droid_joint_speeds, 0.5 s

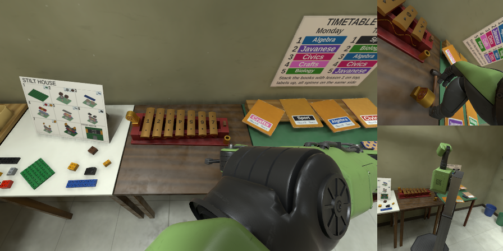R joints -48 51 133 -100 97, 161 -415 114, -29 -11 -95, 36 -93 0, 60, tips 15 9 124, 23 84 125, 6 84 125, -10 40 66. Torso joints 762. Base. Head -46 53. Camera 102 -54 769, 42 -43 -80, -72 -70 0

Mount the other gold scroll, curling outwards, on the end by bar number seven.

[0.00, 0.02, 0.02, -0.02, 0.01, 0.37, 0.000, 0.000, 0.000, 0.000, 0.000, 0.000, 0.000, 0.000, 0.000, 0.000, 0.000, 0.000, -0.094, 0.000, 0.000, 0.000, 0.00, 0.00]
